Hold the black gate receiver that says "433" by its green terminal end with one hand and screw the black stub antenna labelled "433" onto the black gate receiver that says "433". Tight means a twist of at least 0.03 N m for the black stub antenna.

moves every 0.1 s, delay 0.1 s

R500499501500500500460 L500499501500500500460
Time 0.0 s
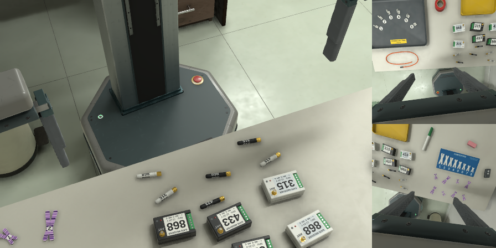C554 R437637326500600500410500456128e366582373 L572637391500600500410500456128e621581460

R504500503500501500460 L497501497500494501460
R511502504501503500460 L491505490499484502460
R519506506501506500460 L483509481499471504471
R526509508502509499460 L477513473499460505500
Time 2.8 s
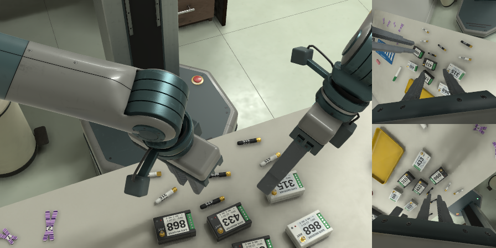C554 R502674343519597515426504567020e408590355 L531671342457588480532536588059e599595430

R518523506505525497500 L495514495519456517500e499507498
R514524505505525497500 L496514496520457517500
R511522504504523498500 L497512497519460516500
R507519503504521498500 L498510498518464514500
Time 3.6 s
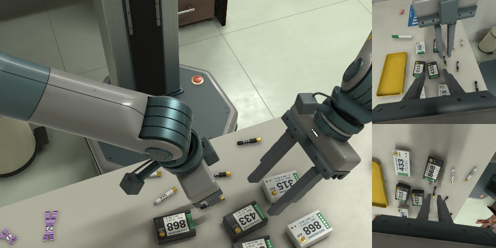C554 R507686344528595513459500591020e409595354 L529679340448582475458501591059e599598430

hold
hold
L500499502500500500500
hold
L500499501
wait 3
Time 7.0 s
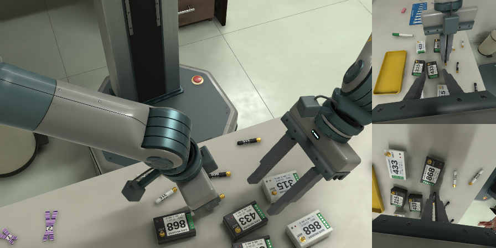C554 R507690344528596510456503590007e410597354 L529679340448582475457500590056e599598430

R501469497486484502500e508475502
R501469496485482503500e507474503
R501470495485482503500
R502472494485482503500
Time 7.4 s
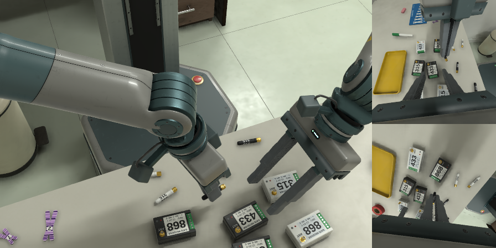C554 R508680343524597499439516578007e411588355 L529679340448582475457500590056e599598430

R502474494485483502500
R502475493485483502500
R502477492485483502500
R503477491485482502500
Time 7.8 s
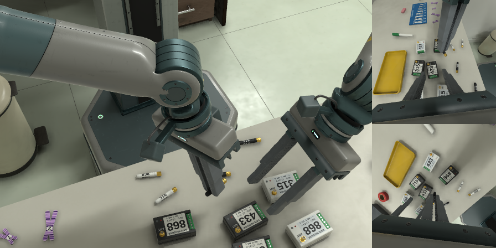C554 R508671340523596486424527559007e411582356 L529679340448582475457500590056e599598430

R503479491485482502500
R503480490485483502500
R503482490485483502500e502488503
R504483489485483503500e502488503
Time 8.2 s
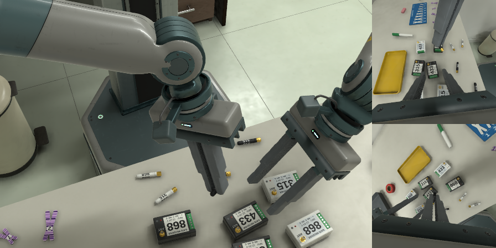C554 R509664336525593473412534533007e411577357 L529679340448582475457500590056e599598430

R504484489484482503500e501490503
R504485489485482502500e499495502
R504487489485483502500e497495502
R504488488485483502500
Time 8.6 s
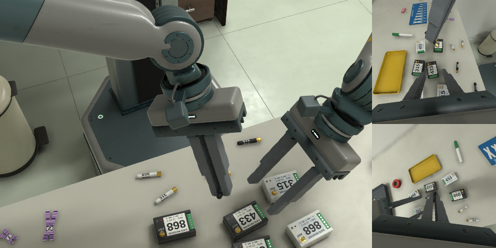C554 R511659331530588462407535508007e410574359 L529679340448582475457500590056e599598430

R504490489484483502500
R505490489484483502500
R505491489485483502500
R505492489485482502500
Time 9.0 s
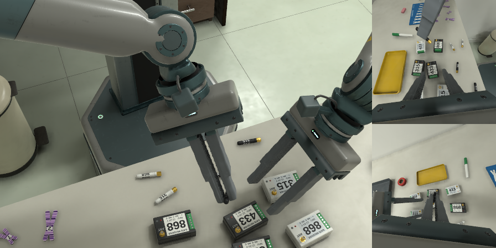C554 R513656327536581454407531482007e408573359 L529679340448582475457500590056e599598430

R505494489485482502500
R505495490485482502500
R505497491485483502500
R505498491485483502500
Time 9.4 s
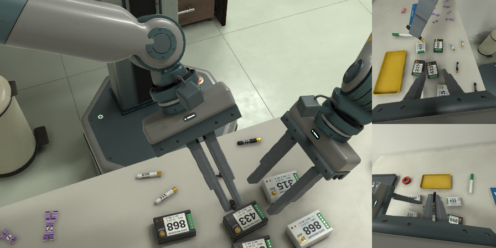C554 R514655324544574449412525460007e405575359 L529679340448582475457500590056e599598430

R505499491485483502500e493508499
R506500492485483502500e493507499 L499500500
R506501494487485501500e494510498 L496503497500498500500
R505501496489487501500e493516497 L493507493500496500500
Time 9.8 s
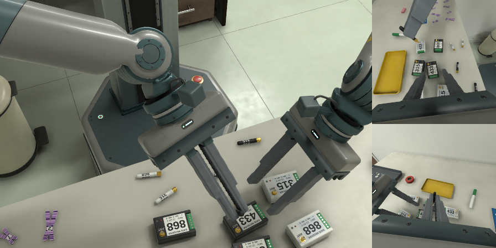C554 R516655320553566446421514440007e402578359 L529680339448582475457500590056e599599430

R504501497492491501500e493519496 L494510493500495500500
R503501497494494501500e496519496 L495510496
L498506499
R502500500 L500503501
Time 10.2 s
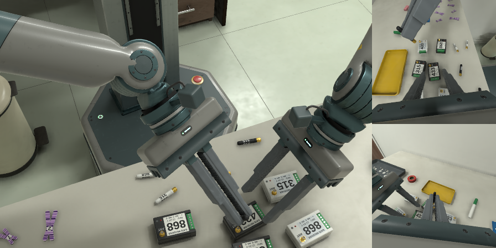C554 R517656319557563446427508432007e400583358 L527683337449582473453500588056e597600428

hold
hold
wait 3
L501505501500499500500
L501512501
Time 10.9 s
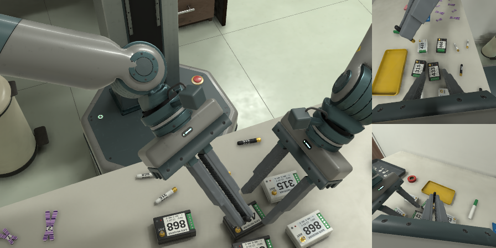C554 R517656319557562446427508432007e400583358 L527683337449582473453500588056e597600428

L500518502
R500499501 L500518501
L500516501499500500500
L500514501
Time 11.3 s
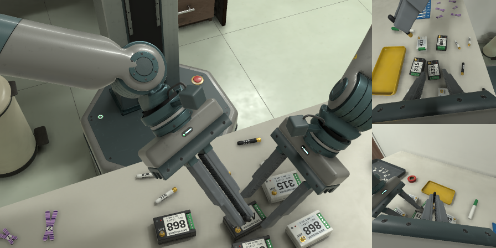C554 R517656319557562446427508432007e400583358 L527690337450582473452500588056e596604428

L500510502
L500506501
L500503501
hold
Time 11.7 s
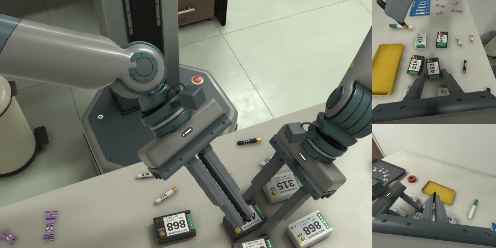C554 R517656319557562446427508432007e400583358 L527693337450582472452500588056e596606427

hold
hold
L500499502500500500460
L500499502500500500460
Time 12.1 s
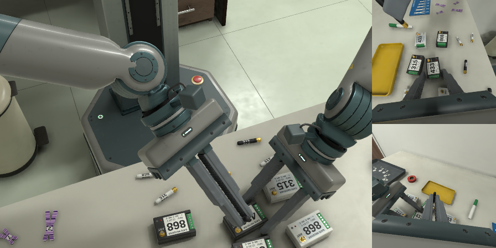C554 R517656319557562446427508432007e400583358 L527694337450582472452500588044e596606427

L500499502500500500460
L500499501500500500490
L500497501500500500490
L500489501500500500490
L500479501
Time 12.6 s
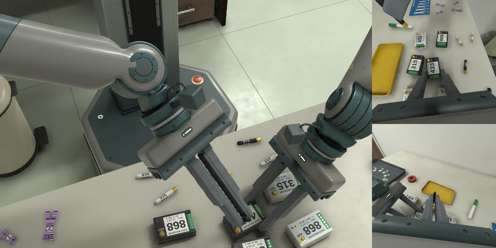C554 R517657319557562446427508432007e400583358 L527692337450582472452500588044e596606427

L499468502502501501500
L499463503505501504500
L499466503510502507500
R501499502 L499474502513503509500
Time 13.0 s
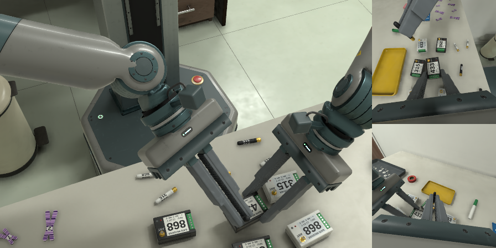C554 R517656319557562446427508432007e400583358 L527681338445581479453491588044e596601428

R505501504 L499483501515504510500
R509504506 L498489499515504511500
R511511510500499500500 L499493498514503510500
R510516512 L499497497511503508500
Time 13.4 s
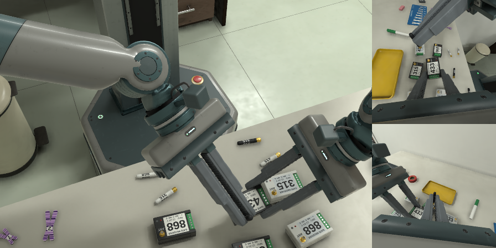C554 R520659321557563447427508432007e402585357 L527677337435576496460470587044e589608422

R506517512 L499499497508502506500
R502513508 L499501498505501504500
R499509506
R499506504
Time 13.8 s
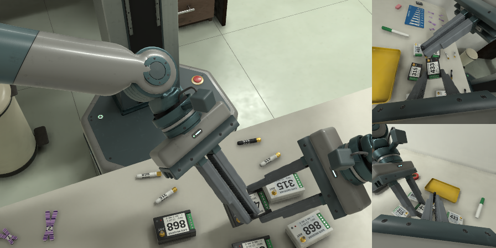C554 R521663323557562447428508432007e404589356 L526678336432573502463463585044e582612418

R499504504 L501498502500500500500
hold
R500500502
hold
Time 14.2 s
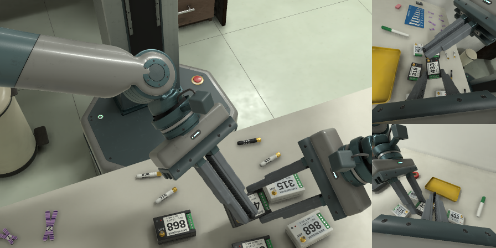C554 R520665324557563447428508432007e403590356 L526678336432573502463463585044e582612418

hold
R500499501
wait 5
R500500502
R500501503
R499502503
R499502503
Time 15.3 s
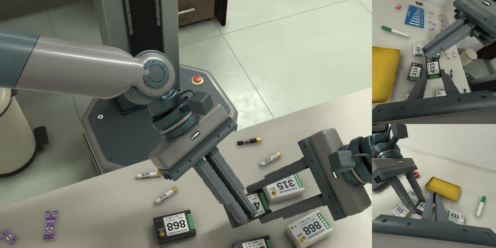C554 R520665324557562447428508432007e403591356 L526678336432573502463463585044e582612418

R499503503
R500503503
R500502503
R500502502
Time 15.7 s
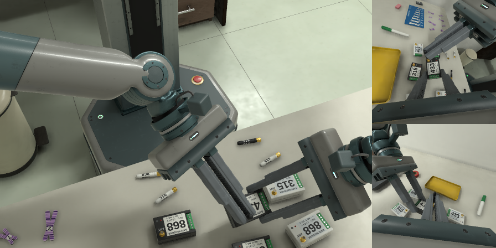C554 R520667324557563447428508432007e403592355 L526678336432573502463463585044e582612418

R500501502
R500501502
R500501502
R500501502 L500499502
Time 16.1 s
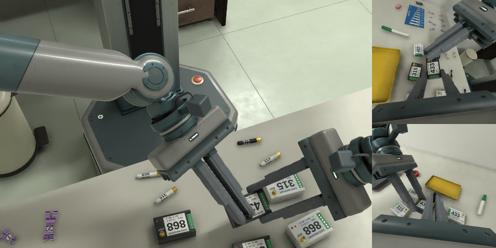C554 R520668325557562447427508432007e403593355 L526678336432573502462463585044e582612418

R500501502
R500502502
hold
R500501502
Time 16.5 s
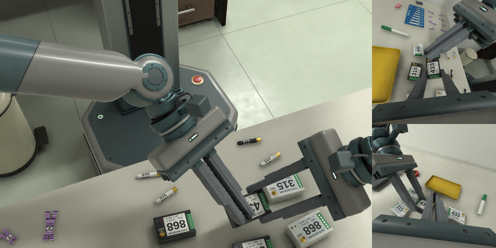C554 R520668325557562447427508432007e403593355 L526678336432573502462463585044e582612418

R500498501 L500498502
hold
hold
R501499502
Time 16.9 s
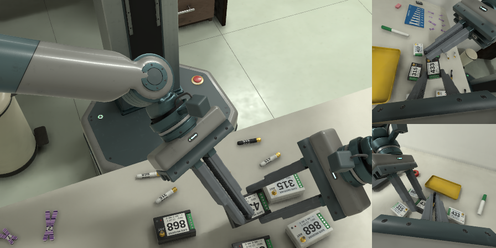C554 R520668325557562447427508432007e403593355 L526678336432573502462463585044e582612418

hold
hold
R500500502499507502500
R500500501497514505500
R501500501496520507500
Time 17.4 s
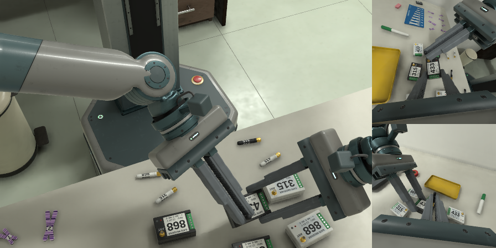C554 R520668325549563440421504439007e407593355 L526678336432573502462463585044e582612418

R501499501495521507500
R501499501495521507500
R500499502496520507500
R500499502497514505500
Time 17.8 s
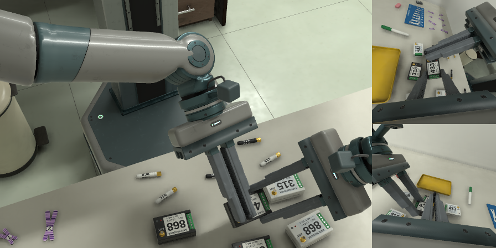C554 R520668325527563427408494461007e424592353 L526678336432573502462463585044e582612418

R500499502
hold
hold
hold
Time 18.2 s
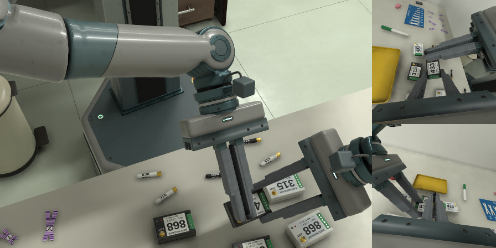C554 R520668325524563426407492464007e429592354 L526678336432573502463463585044e582612418

R500499501500500500512
hold
hold
hold
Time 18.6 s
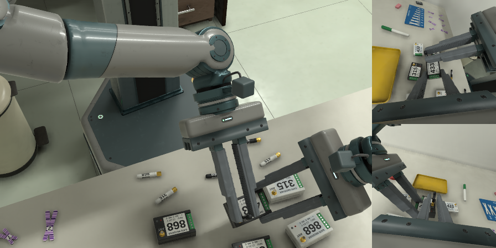C554 R520668325524563426407492464019e429592354 L526678336432573502463463585044e582612418

R500499502501500500500
R500499502505499501500 L500499502498500499500
R500499502510498502500 L500499501496500498500
R499498502514496503500 L501499501494500496500
R499498502518495504500 L501500501494500495500
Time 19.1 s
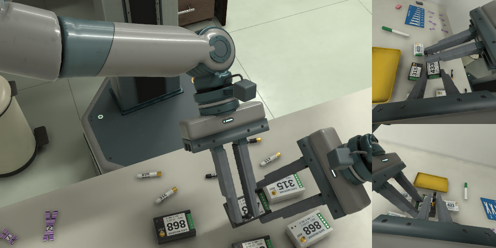C554 R520668325524570433408494461019e426590354 L527678336433575499462467586044e584611420

R499497502519494505500e489483503 L501500500493500495500
R499497503520493506500 L501500500493500496500
R499497503519493507500 L501500500492500496500
R499498503519493507500 L501499501492500496500
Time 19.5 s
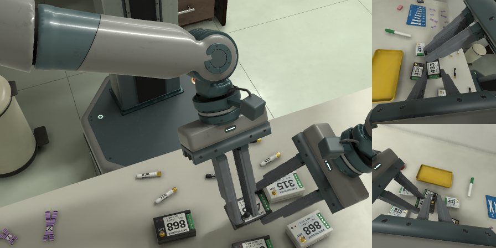C554 R519668325523585452412497453019e423584355 L527679335438578493460476589044e588608422

R500498503519493508500 L501499500492500495500
R499498503518492509500 L501499500493500495500
R500498503518492509500 L501500500493500495500
R499499503517492510500 L501500500493500496500
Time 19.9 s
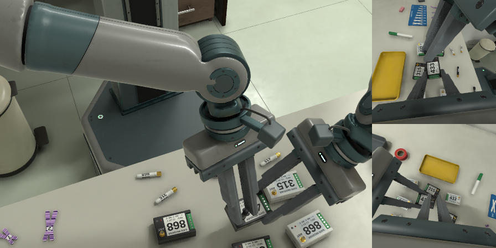C554 R519667326516596477417500444019e425583355 L527679335443581485459488590044e591604424

R499499503517492511500 L501499500492500496500
R500498504516492512500 L501499500493500496500
R499499504513493511500 L501498500493500496500
R500498504510494509500 L501499500495500497500
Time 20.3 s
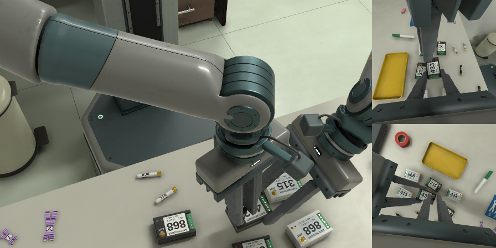C554 R519667326505600494422501438019e434586355 L528679334447582479459497591044e594601426

R499499503506496506500 L500498501497500498500
hold
R499499501
hold
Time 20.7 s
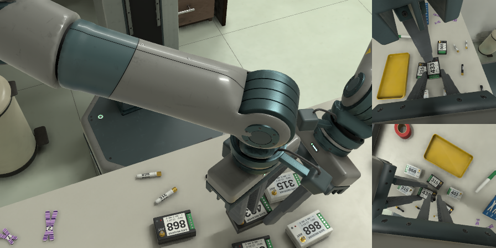C554 R519667327500600500424500435019e439587355 L528679334448582476459500591044e594600426

hold
hold
hold
R499499500
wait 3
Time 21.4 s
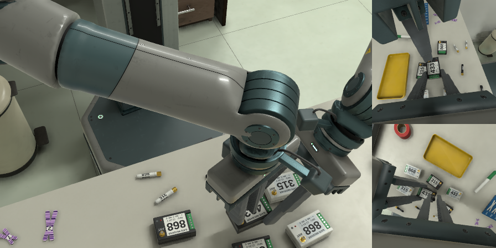C554 R519667327500600500424500435019e439587355 L528679334448582477459500591044e594600426

hold
R500499501500500500481
hold
hold
hold
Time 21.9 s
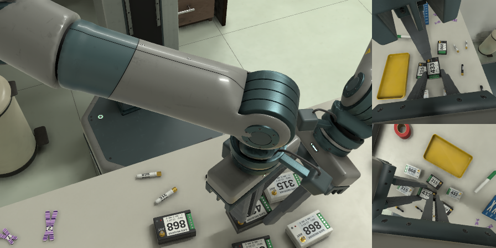C554 R519667327500600500424500435007e439587355 L528679334448582477459500591044e594600426

R500499501500513500500
R500499501500535500500e505495502
R500499501500555500500
R500499501500566500500
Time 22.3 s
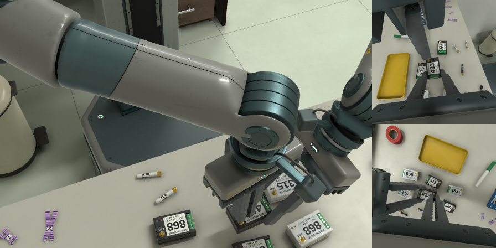C554 R519667327500600500404500473007e439585356 L528679334448582477458500591044e594600426

R499499501500569500500
R500499501500570500500
R499499501500570500500e506492503
R500499501500570500500
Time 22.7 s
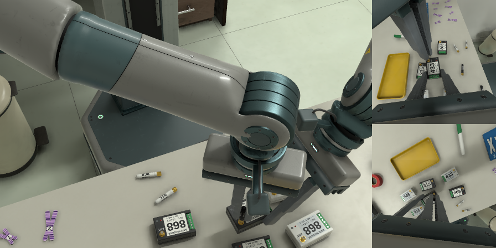C554 R519667327500600501410500544007e440583356 L528679334448582477458500591044e594600426

R500498501500569500500
R500499501500569500500e508490504
R499499501500570500500
R499499501500570500500
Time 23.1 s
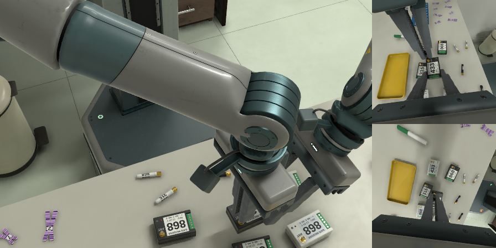C554 R519667327501600501483499599007e442578358 L528679334448582476458500591044e594600426

R500499501500570500500
R500499501499570500500
R500499501499570501500e511489506
R500499501500570500500
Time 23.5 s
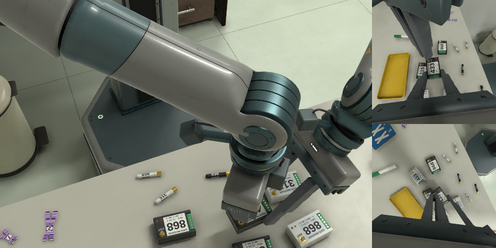C554 R519667327501600500553499585007e443574359 L528679334448582476458500591044e594600426

R500499501500569500500e513487507
R500499501500569500500
R499499501500570501500
R499499501500570501500
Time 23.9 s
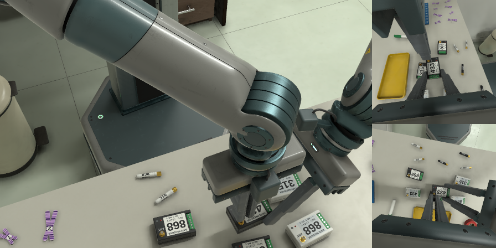C554 R519667327501600501600499507007e446569362 L528679334448582476459500591044e594600426

R500499501500570501500
R500499501499570501500e517487511
R500499501499570501500
R499498501500569500500
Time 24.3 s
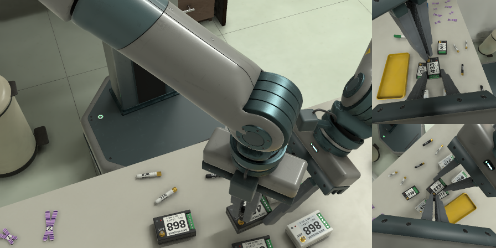C554 R519667327501600500578500438007e451563365 L528679334448582476459500591044e594600426

R499499501500557500500
R499499500500535500500
hold
hold
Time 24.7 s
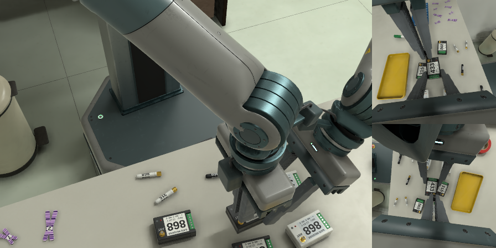C554 R519667327501600501538500408007e454560368 L528679334448582476458500591044e594600426

hold
hold
R499499501499500500510
R499499501499500500509
hold
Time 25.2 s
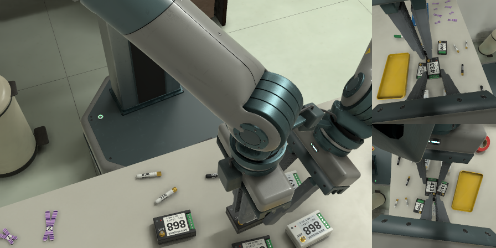C554 R519667326501600500538500407016e454560368 L528679334448582477459500591044e594600426

hold
R500499502500487500500e497512493
R500499502500465500500e482527482
R500499502500445500500e471544473
